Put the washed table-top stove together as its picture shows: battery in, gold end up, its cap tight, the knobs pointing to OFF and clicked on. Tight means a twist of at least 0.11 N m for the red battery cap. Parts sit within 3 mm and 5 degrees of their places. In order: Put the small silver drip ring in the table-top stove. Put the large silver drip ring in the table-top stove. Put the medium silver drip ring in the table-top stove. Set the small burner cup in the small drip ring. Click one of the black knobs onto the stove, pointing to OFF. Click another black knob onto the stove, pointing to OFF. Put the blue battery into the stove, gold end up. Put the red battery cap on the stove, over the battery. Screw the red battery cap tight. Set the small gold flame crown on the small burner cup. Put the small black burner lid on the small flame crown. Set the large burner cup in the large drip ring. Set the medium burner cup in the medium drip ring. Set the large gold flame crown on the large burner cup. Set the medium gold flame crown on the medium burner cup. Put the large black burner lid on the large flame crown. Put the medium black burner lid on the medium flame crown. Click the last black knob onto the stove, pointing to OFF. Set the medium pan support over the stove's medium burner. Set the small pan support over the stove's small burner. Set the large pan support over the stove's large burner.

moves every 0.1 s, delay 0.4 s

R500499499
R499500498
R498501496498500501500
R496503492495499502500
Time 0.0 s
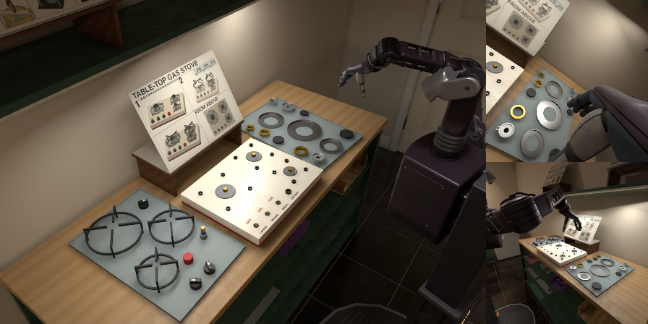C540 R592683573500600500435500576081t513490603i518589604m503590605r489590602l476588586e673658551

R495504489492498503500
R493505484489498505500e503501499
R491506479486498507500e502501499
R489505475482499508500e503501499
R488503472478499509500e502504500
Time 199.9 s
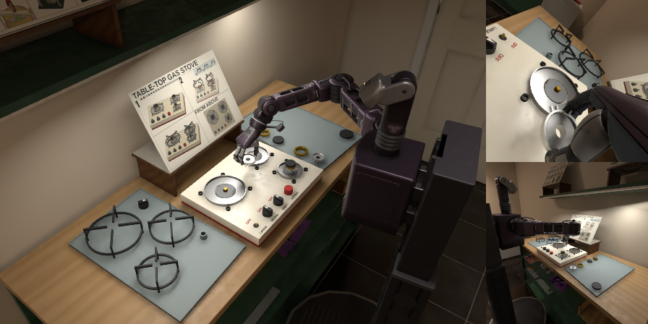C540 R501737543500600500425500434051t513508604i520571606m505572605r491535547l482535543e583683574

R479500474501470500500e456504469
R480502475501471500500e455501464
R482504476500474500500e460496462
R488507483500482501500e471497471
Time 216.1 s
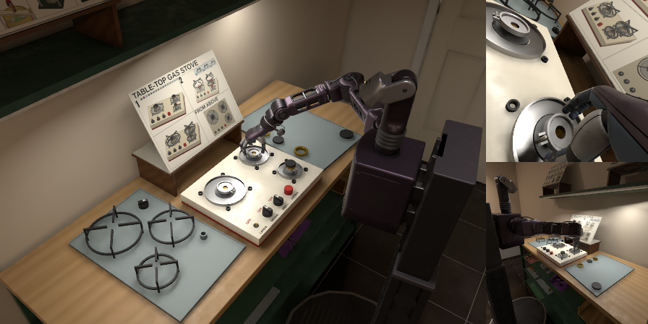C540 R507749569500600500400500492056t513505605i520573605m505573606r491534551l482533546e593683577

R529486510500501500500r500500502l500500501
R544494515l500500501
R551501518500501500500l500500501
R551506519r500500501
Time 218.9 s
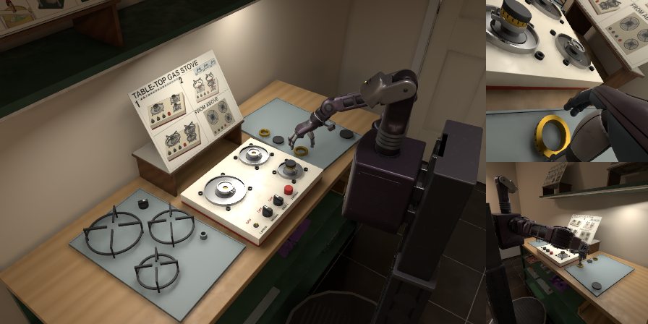C540 R557757589500600500400500494069t513498605i520580605m505580606r491534556l482533550e636684570

Rt500504500m500495500
R499500499t500504500i500495500m500495500
Rt500504500i500495500m500495500
R500500498t500499500m500500499
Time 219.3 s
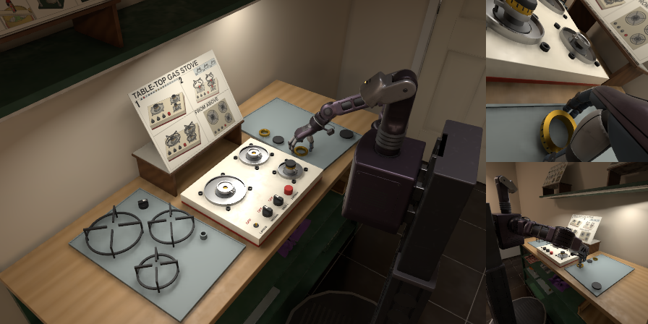C540 R557762589500600500400500494060t513503605i520575605m505575606r491534556l482533550e633685571

Rt500504500i499499500m500498499
R500500499t500510500i499497500m500496499r500500498l500500499
Rt501517499i499494500m500493499l500500498
R499498499m500493499r500500497
R499492498t501516498i500492499m500492499l501500498
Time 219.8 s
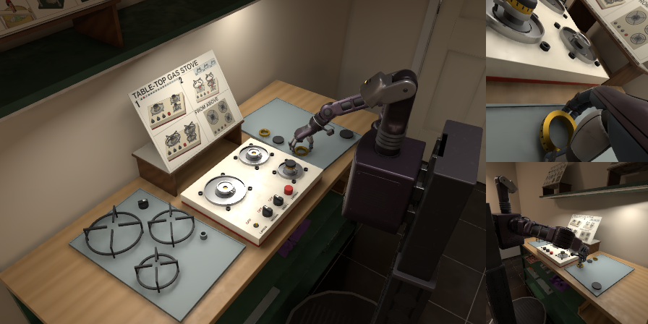C540 R556762589500600500400500494053t513505605i520571605m505571606r491534556l482533550e633685571

R497484497r500500498l501500498
R491474491t501515499r500500498
R483468483501499500500m500492499r500500498l500500498
R473469475501498500500
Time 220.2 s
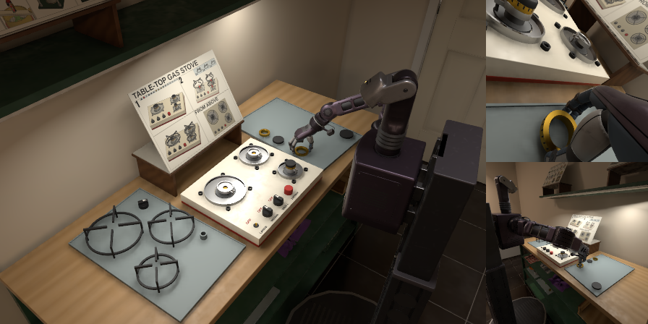C540 R557762589500600500400500494051t513507605i520571606m505571605r492534554l482533548e633685571

R465473469500498500500t501516499r500500498l500500498
R461481465499498500500
R460487463500497500500e467496512
R459490462500497500500i499493500r500501498l500501499
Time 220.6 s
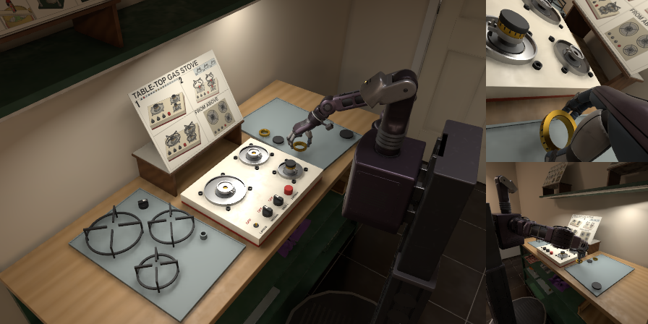C540 R553752585500600501400500494051t513507604i521570605m505570605r492534551l483533546e635684570

R458491462500497500500
R459493461500497500500
R460495462
R460497462499498501500
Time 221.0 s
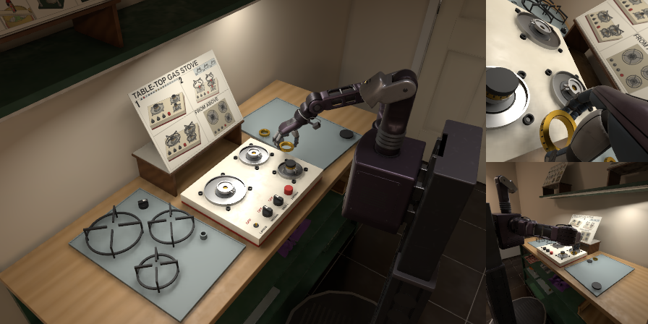C540 R537743571500600501401500490051t513507605i521570605m505570605r492534550l482533544e624683574

R458497461499497501500
R459497462500497500500r500501499l500501499
R459497461500497500500
R460497462500497501500
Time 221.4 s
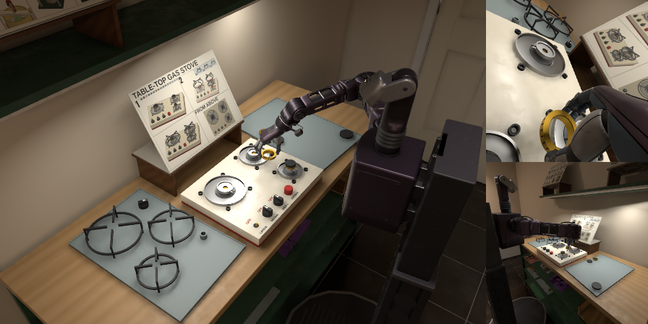C540 R519741554501600501401501486051t513507605i520570605m505570605r492535548l482534544e604683577

R460497463501497501500
R463500466
R469502471500498501500e461484480
R480504480
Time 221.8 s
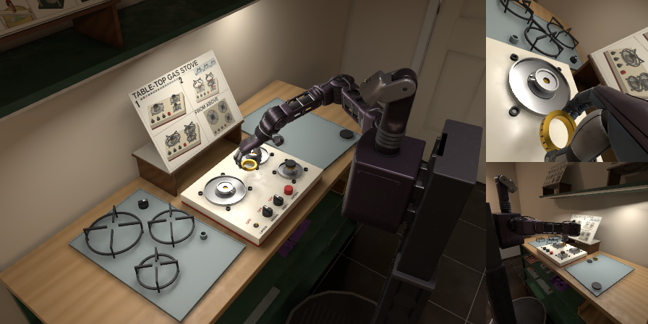C540 R500740537501600500402501482051t513507605i520570605m505570605r492535547l482535543e581684574

R491505491
R497504496
hold
hold
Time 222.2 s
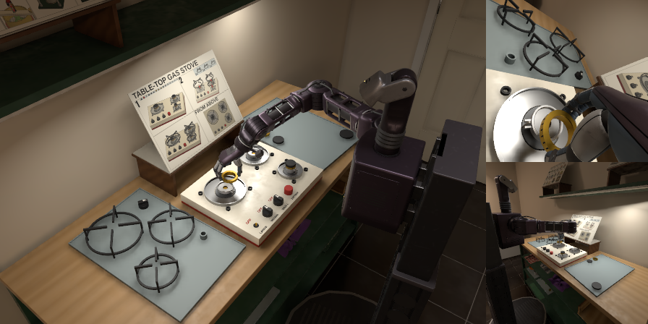C540 R484740522501600500402501478051t513507605i520570605m505570605r492536547l482535543e561682565

hold
R501499499
hold
R502499500
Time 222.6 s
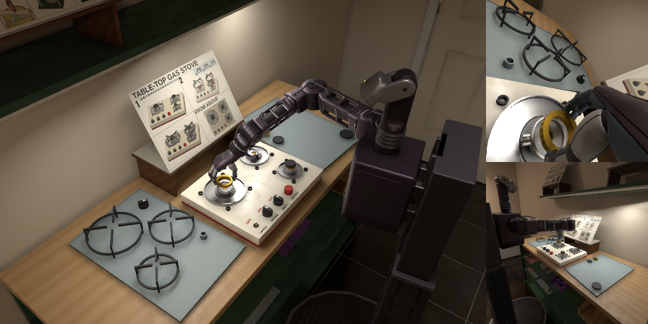C540 R481742520500600500403500478051t513507605i520570605m505570605r492536547l482535543e558682563

hold
hold
R501499498
hold
hold
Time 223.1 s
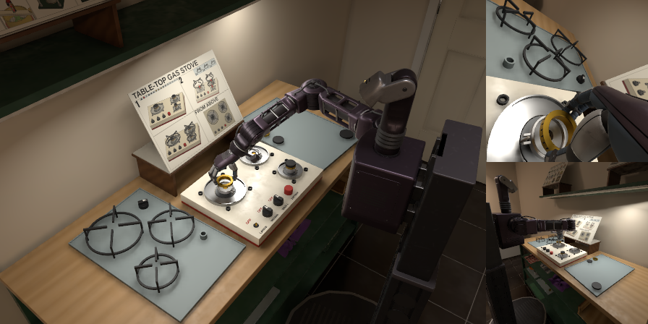C540 R482742520500600500403500478051t513507605i520570605m505570605r492536547l482535543e559682563

R500501498
R500503497
R500505497
R501505498
R501504498
R501504498
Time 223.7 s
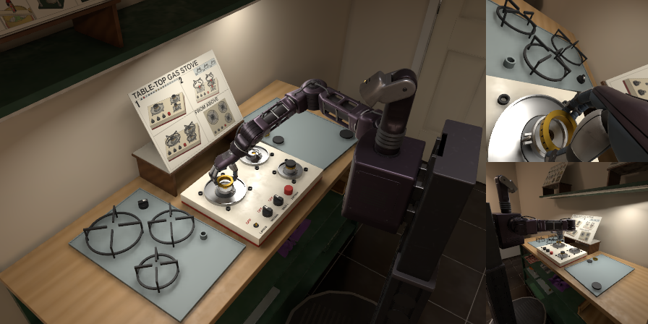C540 R482742520500600500403500478051t513507605i520570605m505570605r492536547l482535543e559682563

R500505499
R500505499
R500504499
hold
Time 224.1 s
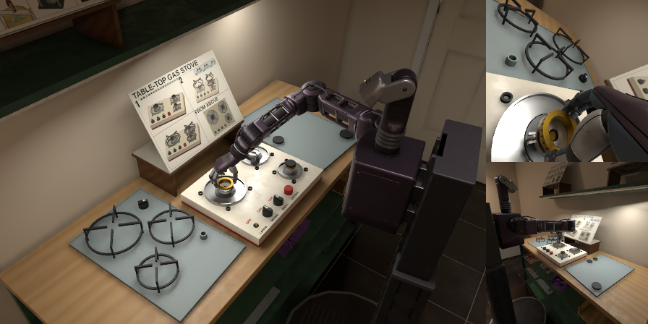C540 R482745520500600500403500478051t513507605i520570605m505570605r492536547l482535543e558684563

R500499499
hold
hold
hold
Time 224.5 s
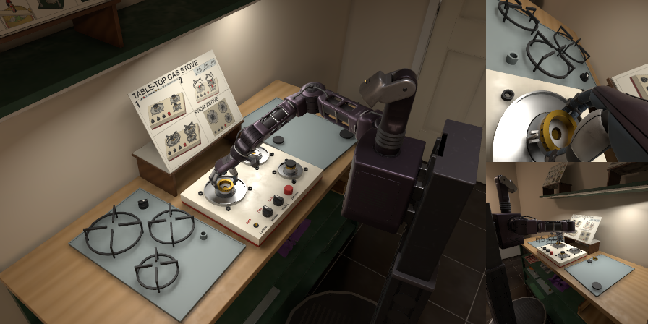C540 R482746520500600500403500478051t513507605i520570605m505570605r492536547l482535543e558685563

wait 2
Rt500508500i499496500m500496500
Rt500501500i500500501m500499500
Rt500498500i500502500m500502500
Rt500496500i500504500m500504500
Rt500494500i500507499m500508500r500500501l500500501
Rt500494500r500498503l501497503
Rt500497500m500504500r500499505l500499504
Ri500501500r500499503l500499505
R501494499t500501500r500500502l500500504
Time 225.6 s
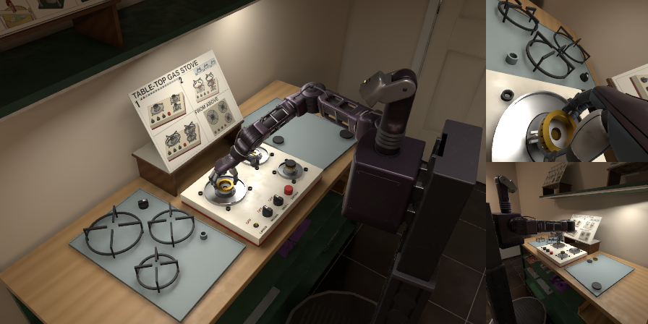C540 R482746520500600500403500478055t513504605i520572606m505572605r492536547l482535543e558685563

R502485499r500500502l501499503
R509481505500502500500t500502500i500498500m500499500r500500504l501499502
R520483516500506499500t500507501i499495501m500496500r500500502
R532487529500511499500t500502500i500498500m500499500r500500502
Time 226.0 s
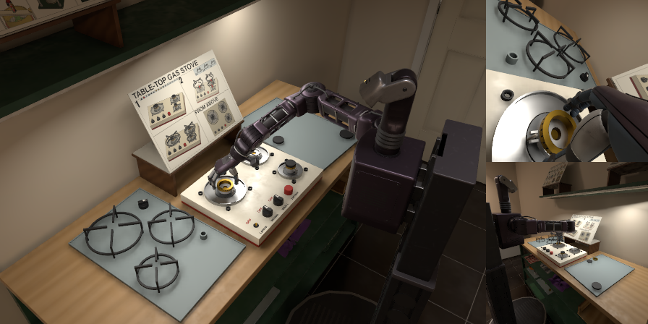C540 R482746520500600500403500478066t513499605i520578605m505578605r492534551l482534546e558685563

R541495538500514500500t500507500i500496500m500496499r499500500l500500499
R543500545500516500500t500499500i500500499m500499500r500500501l500501500e552499522
R541502550500518500500t500506500i500496500m500495500r500500499l500501499e552498517
R537502552500518499500t500498499i500501500m500501500r500500501l500500501
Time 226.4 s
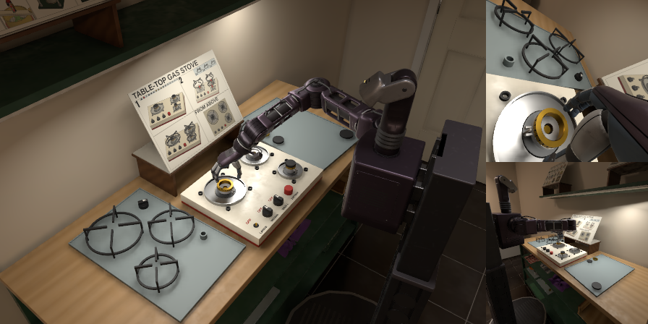C540 R486740523500600500402500482063t513502605i520577605m505577605r492534554l482533550e563682566

R534502554501517499500m500501500
R529503557501518499500
R525503560500519500500t500498500
R519505561500518500500i500501500
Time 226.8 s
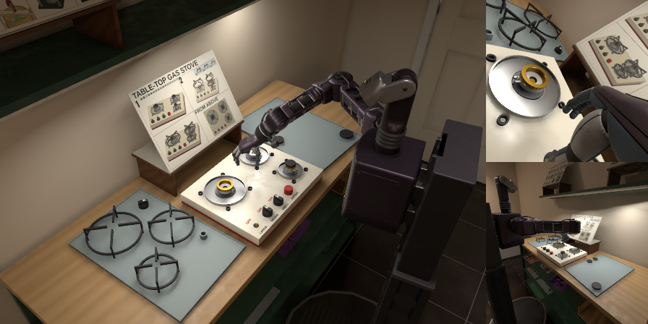C540 R504739543499600500400499506056t513505605i520574605m505574605r492534555l482533549e585681575

R515510562501517499500e514500500
R510515561501517499500e502500500
R505518562501517500500
R501519561501517500500
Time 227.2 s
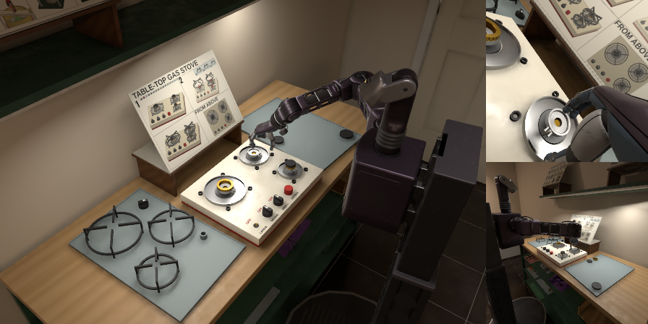C540 R517740569500600500406500533058t513504604i520574605m505575605r492534556l482533550e603682577

R497519560501516500500
R495516550501513500500
R495511535501509500500
R496506519501505501500
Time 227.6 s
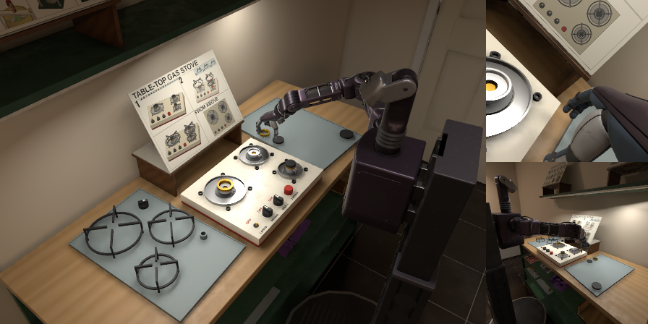C540 R521746596500600500417501556059t513504604i520575605m505575605r492534556l482533550e606683577

hold
hold
hold
hold
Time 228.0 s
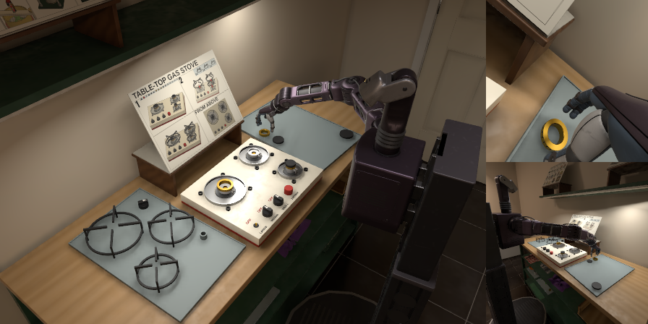C540 R520753618501600499430501571059t513504604i520575605m505575605r492534556l482533550e596687577

R500499499
R500500499e502504500
R500506499
R500511500
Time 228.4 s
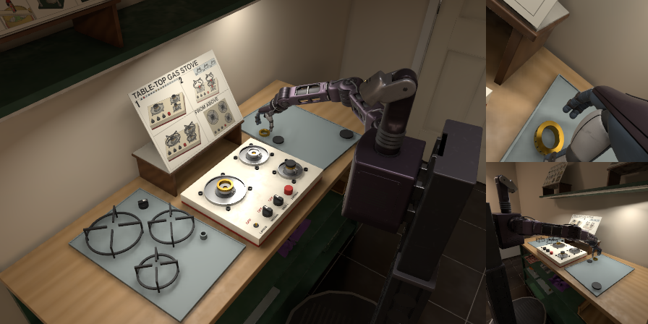C540 R520754620500600500431500573059t513504604i520575605m505575605r492534556l482533550e594688576

R500513500
R500514499t500506500i500495500m500495500
R501511498
R501507498i500495500m500495500
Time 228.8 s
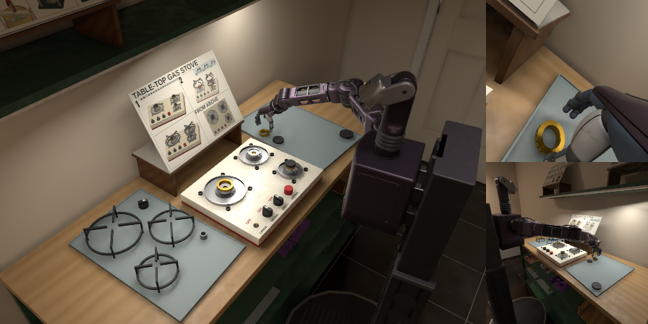C540 R520755620500600500431500572059t513504604i520575605m505575605r492534556l482533550e594689576

Rt500505500i500495500m500495500
R500500499t500505500i500495500m500495500
R500500499i500495500m500495500
Rt500499500i500495500m500495500
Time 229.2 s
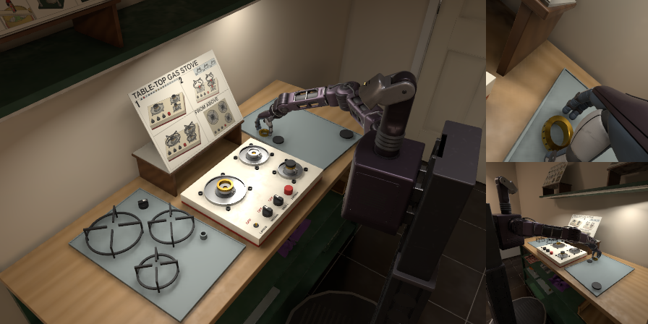C540 R520761621500600500431500572052t513507604i520572605m505572605r492534556l482533550e592692576

Rt500505500i500498500m500498500
Rt500511499i499496500m500496499r500500498l500500498
Rt501518497i499495499m500495498l501500498
Rr500500497
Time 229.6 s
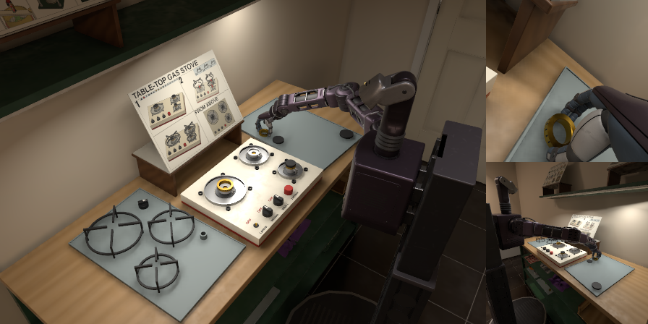C540 R520762621500600500431500572044t513511604i520567605m505567605r492534556l482533550e592692576

R500499499t501517497i499492499m500492498l501500498
R500492498t501515498i499491499r500500498
R499483494500499500500m500491498r500500498l500500498
R496475483500494500500r500500498l500500498
R494470472500490500500
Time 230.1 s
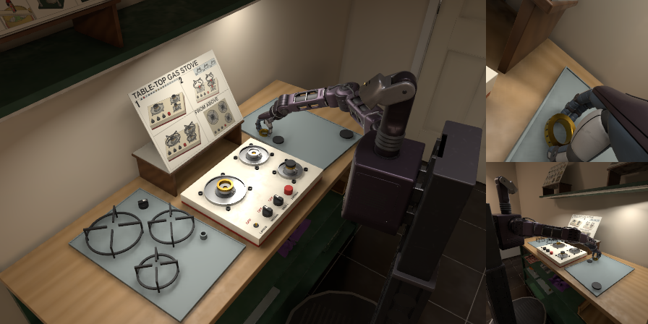C540 R520762621500600500431500572041t513513604i520566605m505567605r492534554l482533549e592692576

R491471461500486500500r500500498l500501498
R489473453500482500500
R488476449500481500500
R488479449500480500500r500501498l500501498e503490501
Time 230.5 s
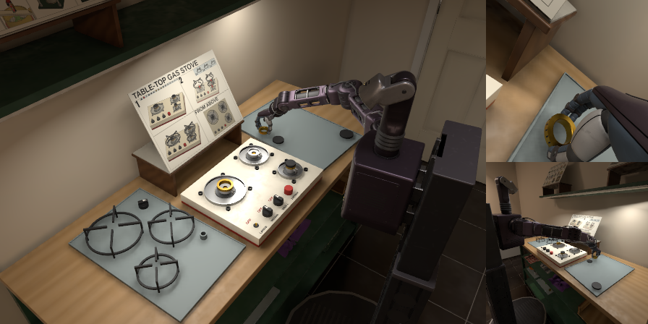C540 R519756618500600500428500570041t513512604i520566605m505566605r492534551l482533546e595690576

R488483449499480499500
R488487449499481499500
R488493450499481500500
R490498456499483500500r500501499l500501500
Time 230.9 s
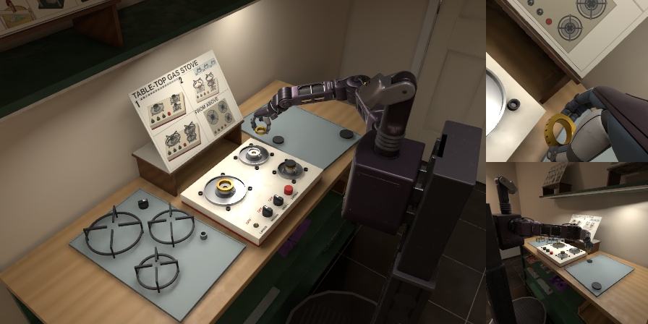C540 R515745599500600501414499551041t513512604i520566605m505566605r492534549l482534545e600685577

R493503469500488500500
R497506483500494500500
R499505492
hold
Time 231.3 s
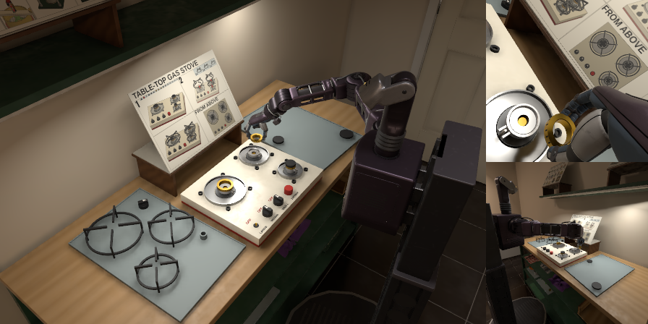C540 R510739578500600501403500524041t513512604i520566605m505566605r492534548l482535543e598683577

hold
hold
hold
hold
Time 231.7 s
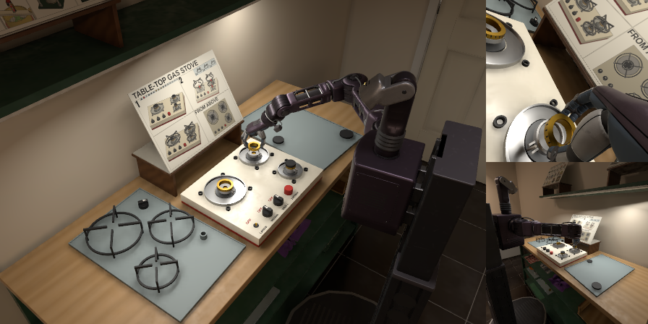C540 R508742569501600501401500512041t513512604i520566605m505566605r492535547l482535543e596684577

R499499499
hold
R500499498
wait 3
R501501499
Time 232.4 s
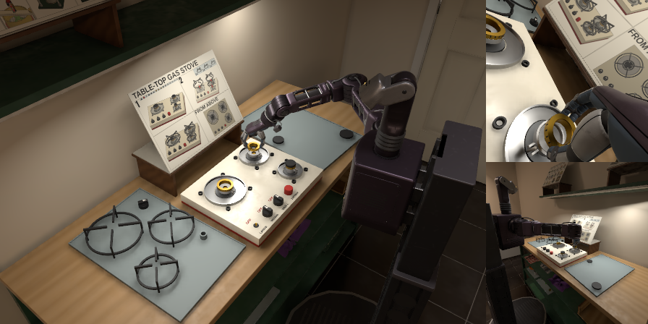C540 R507742569500600500401500512041t513512604i520566605m505566605r492535547l482535543e595684577

R501503499
R501505499
R500505499
R500505499
R501505498
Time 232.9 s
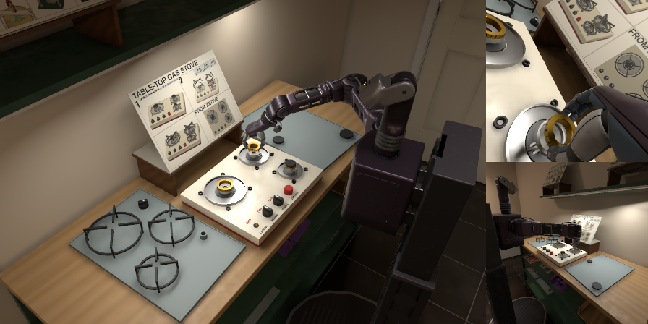C540 R508742569500600500401500512041t513512604i520566605m505566605r492535547l482535543e596684577

R501505498e499499500
R500504499
R500503499
R500502499
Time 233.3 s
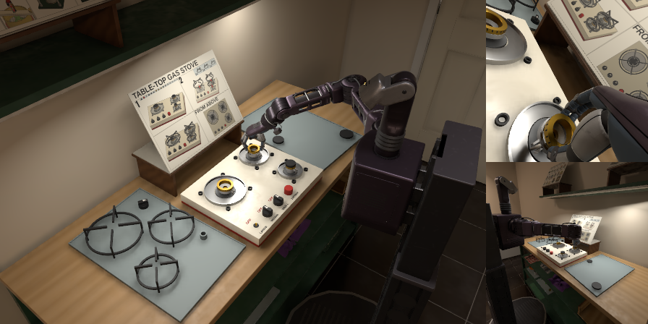C540 R508745569501600500401501512041t513512604i520566605m505566605r492535547l482535543e595685577

hold
R500499499
hold
hold
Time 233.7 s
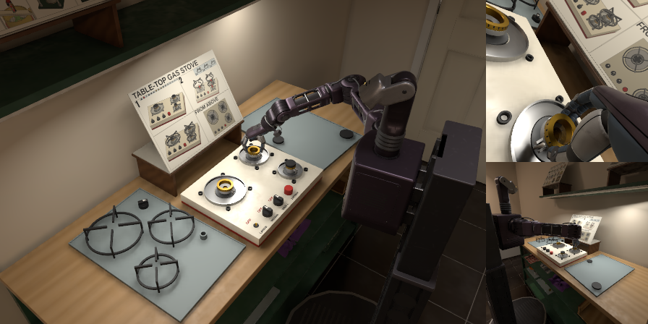C540 R508746569500600500401500512041t513512604i520566605m505566605r492535547l482535543e595685577

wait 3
Rt500508499i500496499m500496499
Rt500501500i500499500m500499500
Rt500498500i500502500m500502500
Rt500496500i500504500m500504500
Rt500494500i500507500m500507500r500500501l500500501
Rr500498503l501498504
Rt500497500r500499505l500499503
Rm500501500l501498504
R501495499r500500502l500500503
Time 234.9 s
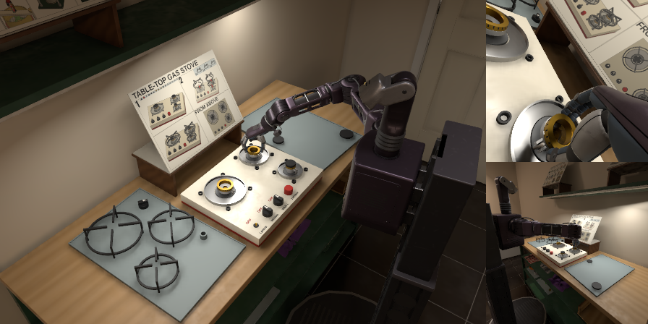C540 R508746569500600500401500512047t513509604i520568605m505569605r492535547l482535543e595685577

R502486499r500500502l500500501
R509481503500499500500t500493500i500507500m500507500l500500501
R520482509500497500500r500500502l500500501
R536488516500496500500
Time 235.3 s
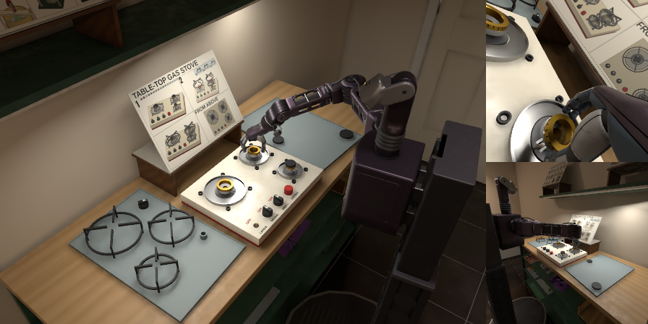C540 R508746569501600500401500512056t512505604i520573605m505573605r492534552l482534547e595685577

R550495523500495500500t500498500r500500502l500500501
R557502527500494500500
R558508527500494500500l501499501
R558510527500494500500
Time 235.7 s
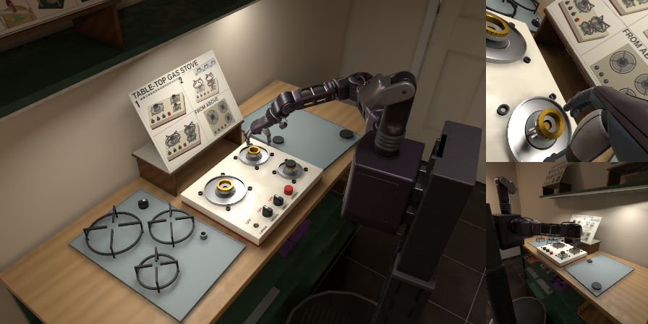C540 R514739572500600500400500509067t512499605i520579605m505579605r492534554l482534549e601683577

R558511527500494499500
R557510527500494499500
R557510528500494499500
R558511529500494499500
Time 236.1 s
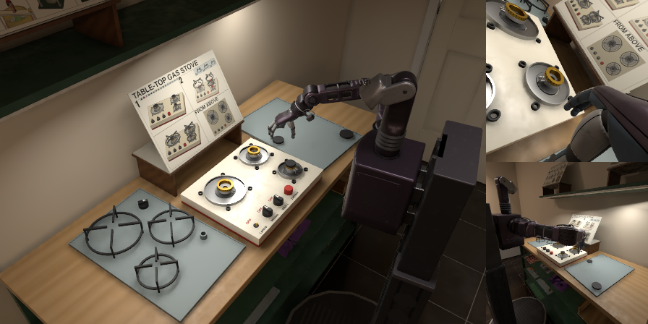C540 R539741584500600500400500501069t512498605i520580605m505580605r492534555l482533550e624684575

R558511528500494500500
R558510528500494500500
R558510527500494499500e508508493
R556511527500494499500e501510498
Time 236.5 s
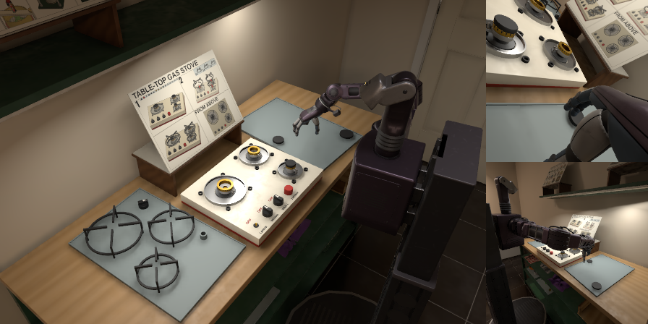C540 R564746597500600500400500492069t512498605i520580605m505580605r492534555l483533550e640684568

R553511526501494499500
R544509521501495499500
R531507515500496499500
R516504508
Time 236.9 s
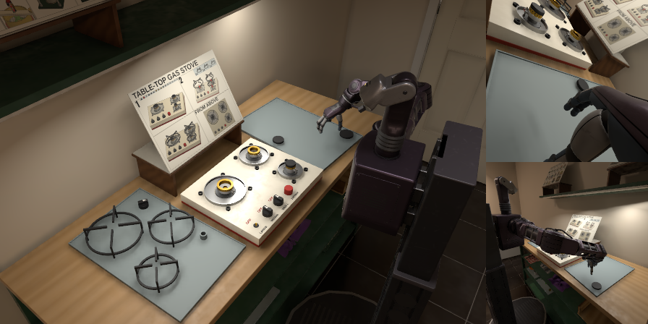C540 R590750610500600499401500484069t512498605i520580605m505580605r492534555l483533550e647685564

R505501503
hold
hold
hold
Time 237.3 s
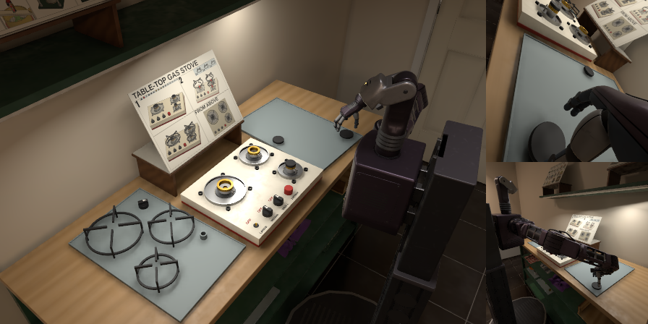C540 R608754618499600500403499477069t512498605i520580605m505580605r492534555l483533550e644687566

hold
hold
R498499498
hold
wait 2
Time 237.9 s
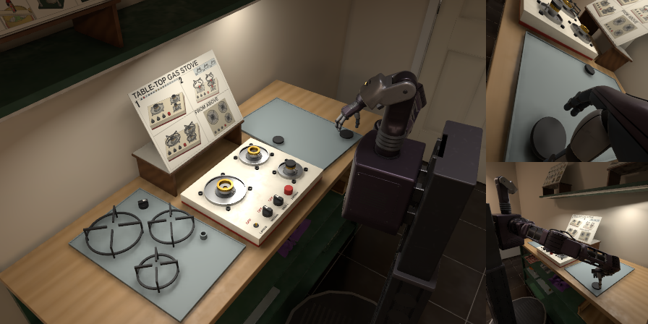C540 R608754619500600500403500477069t512498605i520580605m505580605r492534555l483533550e643687567

R500505499500504500500
R500511499501508500500
R500514498501507500500
R500513498t500505500i500495500m500495500
R499510499
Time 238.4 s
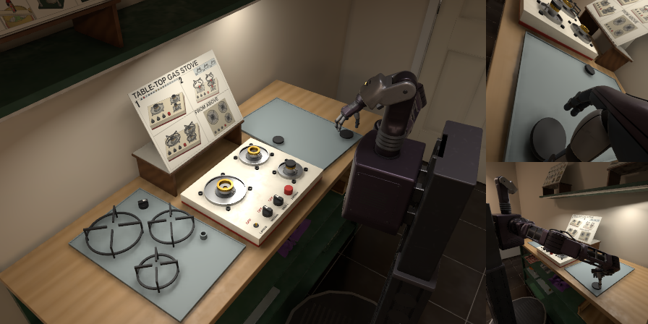C540 R608754619500600500403500477069t512498605i520580605m505580605r492534555l483533550e643687566

R498506499i500495500m500495500
R499502499t500504500i500495500m500495500
R499500499t500504500i500495500m500495500
Rt500504500i500495500m500495500
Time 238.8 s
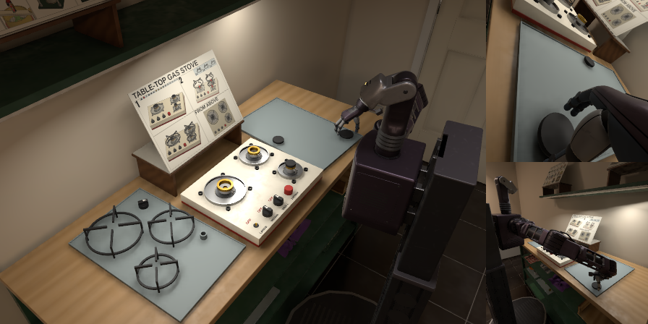C540 R608760618500600500401500486068t512499605i520579605m505580605r492534555l483533550e643687566

Rt500499500i500499500m501500500
Rt500505500i499497500m500498500
Rt500512500i499495500m500495500r500500498l500500498
R500500498t501517499i499493500m500493499
